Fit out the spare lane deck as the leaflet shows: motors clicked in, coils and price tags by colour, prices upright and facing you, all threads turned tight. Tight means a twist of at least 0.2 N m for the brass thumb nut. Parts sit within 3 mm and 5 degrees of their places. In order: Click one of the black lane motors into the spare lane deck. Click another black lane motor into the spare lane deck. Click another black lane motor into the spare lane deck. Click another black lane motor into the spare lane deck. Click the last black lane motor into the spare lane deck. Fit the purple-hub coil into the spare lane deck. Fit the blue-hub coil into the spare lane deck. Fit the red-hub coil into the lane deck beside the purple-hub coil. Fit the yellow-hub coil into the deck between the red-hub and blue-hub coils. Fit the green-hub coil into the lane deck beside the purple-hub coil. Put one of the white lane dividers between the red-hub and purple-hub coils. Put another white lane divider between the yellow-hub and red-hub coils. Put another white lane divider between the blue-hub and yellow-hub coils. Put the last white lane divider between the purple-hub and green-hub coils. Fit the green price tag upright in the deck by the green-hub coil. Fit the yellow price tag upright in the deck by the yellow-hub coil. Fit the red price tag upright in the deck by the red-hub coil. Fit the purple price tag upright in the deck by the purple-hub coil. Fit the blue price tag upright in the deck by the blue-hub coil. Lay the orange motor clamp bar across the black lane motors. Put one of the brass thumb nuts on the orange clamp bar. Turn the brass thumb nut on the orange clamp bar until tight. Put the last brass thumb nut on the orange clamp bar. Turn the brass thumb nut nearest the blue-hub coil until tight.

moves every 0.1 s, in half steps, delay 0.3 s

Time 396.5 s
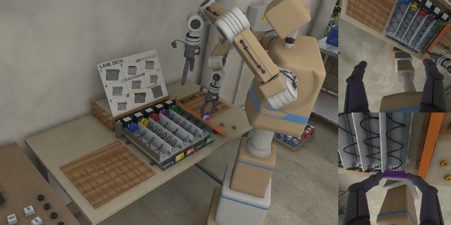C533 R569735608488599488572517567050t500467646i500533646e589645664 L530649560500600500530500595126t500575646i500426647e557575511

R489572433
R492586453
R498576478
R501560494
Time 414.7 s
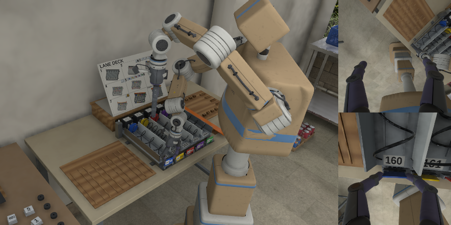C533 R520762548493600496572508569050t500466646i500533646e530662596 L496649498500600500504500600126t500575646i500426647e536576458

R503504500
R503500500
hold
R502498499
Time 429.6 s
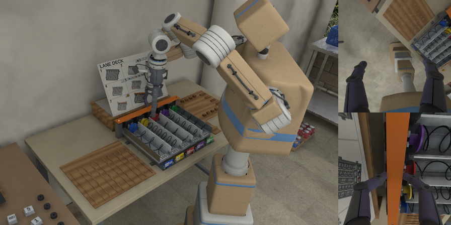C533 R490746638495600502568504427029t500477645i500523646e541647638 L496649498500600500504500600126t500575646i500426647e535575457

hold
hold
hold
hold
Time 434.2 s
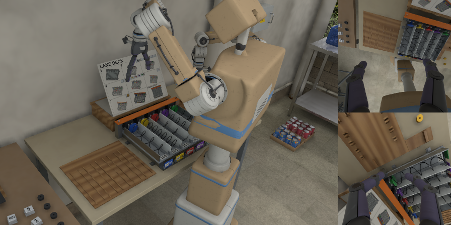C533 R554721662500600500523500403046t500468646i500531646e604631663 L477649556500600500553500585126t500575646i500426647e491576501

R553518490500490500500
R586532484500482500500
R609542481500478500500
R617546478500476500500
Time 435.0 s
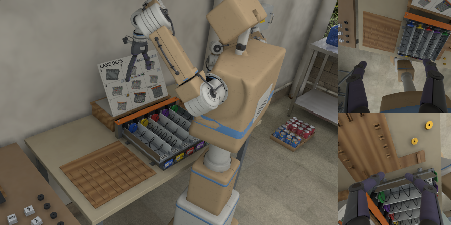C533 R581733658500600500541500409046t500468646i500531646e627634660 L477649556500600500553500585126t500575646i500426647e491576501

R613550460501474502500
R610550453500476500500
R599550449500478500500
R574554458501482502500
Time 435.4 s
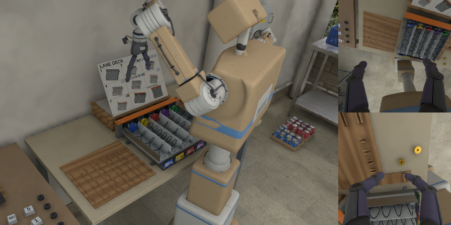C533 R605744652500600500557500418046t500468646i500531646e641632655 L477649556500600500553500585126t500575646i500426647e491576501

R546556472501488502500
R521558484
R505552491
R499532496
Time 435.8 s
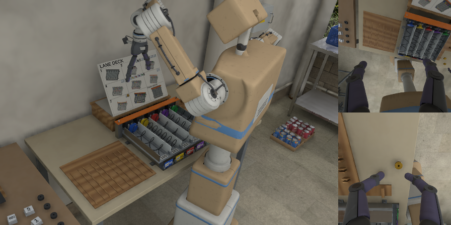C533 R621756643500600500567500426046t500468646i500531646e643634654 L477649556500600500553500585126t500575646i500426647e491576501

hold
R502498496500500500500
hold
R500500497t500504500i500496500
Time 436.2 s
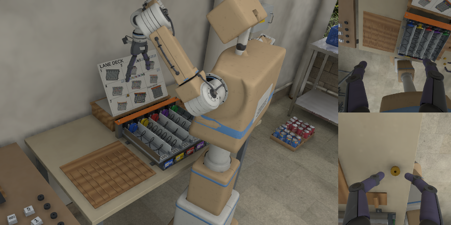C533 R621764643500600500568500426046t500468646i500531646e639640655 L477649556500600500553500585126t500575646i500426647e491576501

R499512498
R502526499i500496500
R502528499t500504500i500496500
R500522497t500504500i500496500
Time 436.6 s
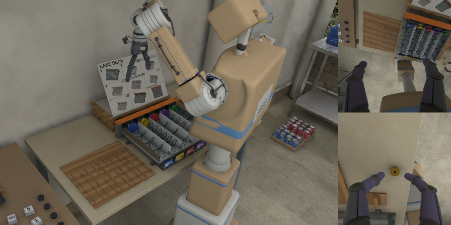C533 R622766643500600500568500426040t500472646i500528646e638641655 L477649556500600500553500585126t500575646i500426647e491576501

R500510497i500496500
Rt500504500i500496500
Rt500504501i500496501
Ri500496501
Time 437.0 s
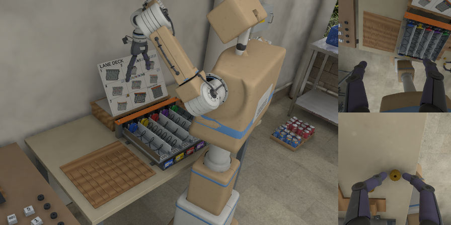C533 R622770643500600500568500426033t500475646i500524646e635646655 L477649556500600500553500585126t500575646i500426647e491576501

R500498497t500504500i500496500
Rt500506500i500494500
Rt500502499i500497499
Rt500512495i500481492
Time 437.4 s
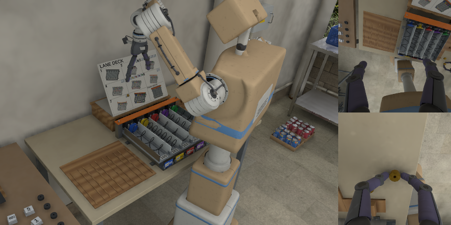C533 R622770643500600500568500426025t500479646i500521647e635646655 L477649556500600500553500585126t500575646i500426647e491576501

R500494497t500523488i500465481
R500478497t500531483i500456472
R500456497i500458474
R500432497t500527486i500461477
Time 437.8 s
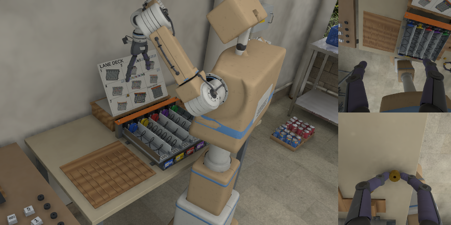C533 R622770643500600500568500426021t500482645i500519646e635646655 L477649556500600500553500585126t500575646i500426647e491576501

R499418498500498500500t500521491i500468484
R488426507500490500500t500518492i500471486
R475442514500480500500t500522490i500467483
R452464527500464500500t500525488i500463480
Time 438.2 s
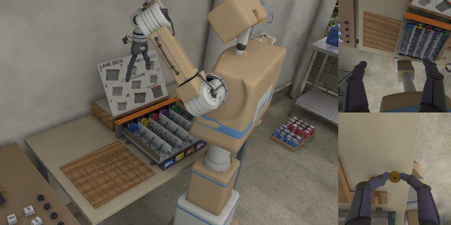C533 R622758643500600500568500427019t500483645i500518646e642636654 L477649556500600500553500585126t500575646i500426647e491576501

R431474538500448500500t500528486i500460476
R416478545500438500500t500529485i500458474
R412478543500436500500
R412478540500436500500
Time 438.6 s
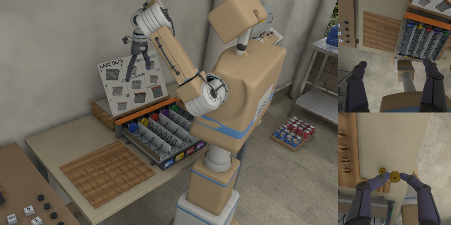C533 R613750648500600500583500445019t500483645i500518646e643632654 L477649556500600500553500585126t500575646i500426647e491576502

R411478536500438500500
R410478534502438499500t500526487i500461478
R407478534502438499500t500525488i500462479
R406478532500438500500t500519492i500470486
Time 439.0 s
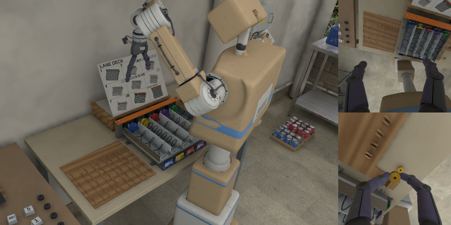C533 R594746657500600499599500488019t500483645i500518646e634636658 L477649556500600500553500585126t500575646i500426647e491576501

R405478528500438500500t500514495i500477491
R404478526501438502500t500513495i500478491e412504510
R404478523503438500500t500513495i500479492
R403478522503440500500t500515494i500477490
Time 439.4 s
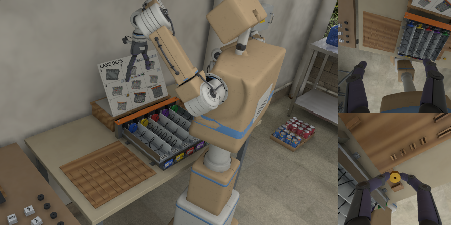C533 R575742665500600499595500532020t500482645i500518646e618640661 L477649556500600500553500585126t500575646i500426647e491576501

R403480519500440500500t500514494i500478491
R401478519500440500500t500513495i500479492
R404480516501442502500t500515494i500477490
R408484515501444502500t500518492i500473487
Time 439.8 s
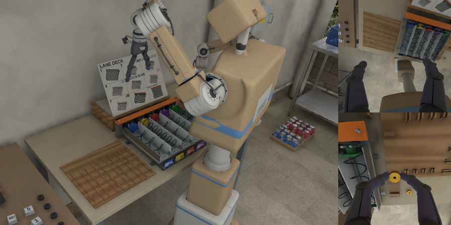C533 R555738670500600499572500569020t500482645i500518646e600639661 L477649556500600500553500585126t500575646i500426647e491576501

R416490512501448502500t500513495i500479492
R438502508503462500500e412498462
R462512504503476500500e436502466
R483508501t500517493i500475488
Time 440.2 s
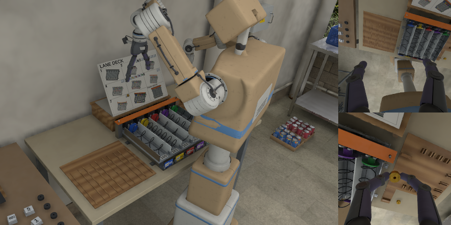C533 R534736674500600499537501593020t500482645i500518646e579639656 L477649556500600500553500585126t500575646i500426647e491576501

R496502498501496502500t500520491i500470485
Rt500514495i500478491
Rt500513495i500479492
hold
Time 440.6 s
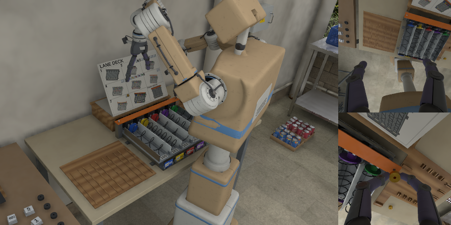C533 R530738675500600500530500596020t500482645i500518646e571639652 L477649556500600500553500585126t500575646i500426647e491575501

hold
R504496495
R505496494
hold
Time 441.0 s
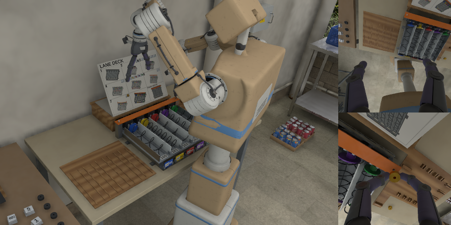C533 R530738675500600500529500596020t500482646i500518646e571639652 L477649556500600500553500585126t500575646i500426647e491576501

hold
hold
R499506496499500498500
R496514498
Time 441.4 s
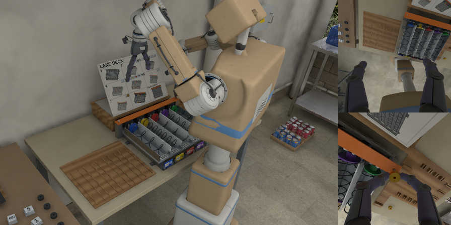C533 R530738675500600500529500596020t500482646i500518646e572639652 L477649556500600500553500585126t500575646i500426647e491576501

R498516497
R499512496
R504510495
R504508495
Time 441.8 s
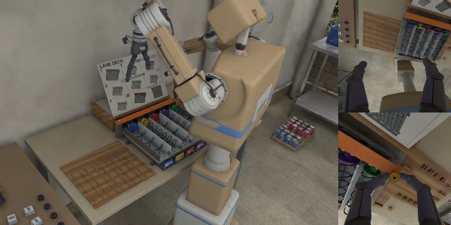C533 R529741675500600499529501596020t500482646i500518646e569641650 L477649556500600500553500585126t500575646i500426647e491576501

hold
R503498498502500499500
Rt500517493i500476489
Rt500520491i500472486
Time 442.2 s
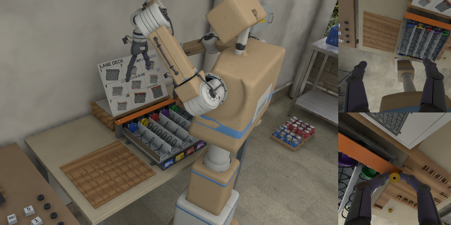C533 R529743675500600499530501596020t500481646i500518646e568643649 L477649556500600500553500585126t500575646i500426647e491576501

R503498498500502500500t500525488i500466481
R506498495501520502500t500528486i500463479
R508496494501540502500t500530484i500460475
R509496495501566502500t500527486i500462478
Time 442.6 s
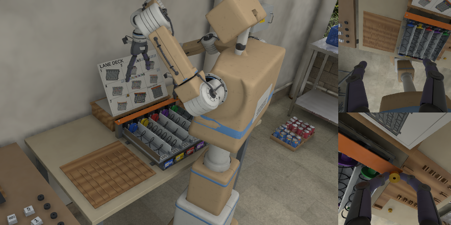C533 R529743675501600499530500595019t500482645i500517646e567643648 L477649556500600500553500585126t500575646i500426647e491576501

R508496494500588500500t500528485i500461477
R508496494500604500500t500529484i500459475
R507496492500612500500
R507496492500616500500
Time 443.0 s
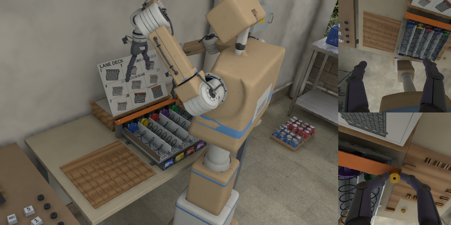C533 R529743675500600500567500574019t500482645i500517645e570644650 L477649556500600500553500585126t500575646i500426647e491576501

R505496491500620500500
R503496490499620498500
R503496490500618500500
R503496490500616500500
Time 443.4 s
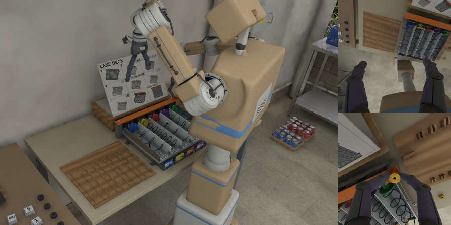C533 R530743675500600501600500492018t500483645i500517645e571647649 L477649556500600500553500585126t500575646i500426647e491575501

R501496492498618501500
R498496491498618501500
R498496491501620502500
R497496492501620502500
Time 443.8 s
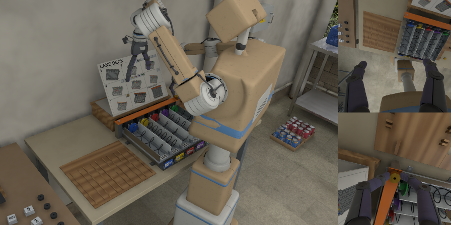C533 R531743675500600500570500429018t500483645i500518646e570650648 L477649556500600500553500585126t500575646i500426647e491576501

R495496494501618502500
R496496495501620502500
R495496496501620502500
R496496498501618502500
